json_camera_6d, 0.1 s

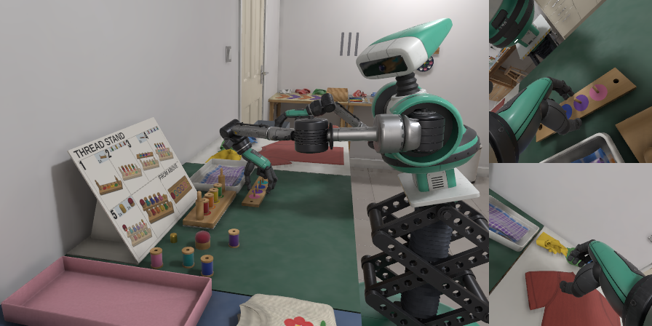R 169 -126 1642, -39 84 38, -87 -47 15, 47, tips 14 16 124, 21 78 125, 4 78 125, -13 78 122, -28 80 110. L 50 86 1332, -1 96 29, -97 -9 24, 50, tips 15 -15 124, 24 -80 125, 6 -80 125, -10 -42 56, -22 -42 51. Base. Camera 496, 1 -95 -30
{"right": {"position": [0.169, -0.126, 1.642], "rotation": [-0.307, 0.274, -0.911, -0.869, -0.472, 0.151], "gripper": 0.047, "thumb": [0.014, 0.016, 0.124], "index": [0.021, 0.078, 0.125], "middle": [0.004, 0.078, 0.125], "ring": [-0.013, 0.078, 0.122], "little": [-0.028, 0.080, 0.110]}, "left": {"position": [0.050, 0.086, 1.332], "rotation": [-0.258, 0.281, -0.924, -0.966, -0.085, 0.244], "gripper": 0.050, "thumb": [0.015, -0.015, 0.124], "index": [0.024, -0.080, 0.125], "middle": [0.006, -0.080, 0.125], "ring": [-0.010, -0.042, 0.056], "little": [-0.022, -0.042, 0.051]}, "base": [0.000, 0.000, 0.000]}

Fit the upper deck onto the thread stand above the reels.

{"right": {"position": [0.169, -0.126, 1.642], "rotation": [-0.307, 0.274, -0.911, -0.869, -0.472, 0.151], "gripper": 0.047, "thumb": [0.015, 0.016, 0.124], "index": [0.021, 0.078, 0.125], "middle": [0.004, 0.078, 0.125], "ring": [-0.012, 0.079, 0.122], "little": [-0.028, 0.079, 0.110]}, "left": {"position": [0.049, 0.079, 1.331], "rotation": [-0.257, 0.282, -0.924, -0.966, -0.085, 0.243], "gripper": 0.035, "thumb": [0.017, -0.044, 0.117], "index": [0.023, -0.064, 0.123], "middle": [0.005, -0.064, 0.121], "ring": [-0.010, -0.043, 0.055], "little": [-0.022, -0.042, 0.050]}, "base": [0.000, 0.000, 0.000]}
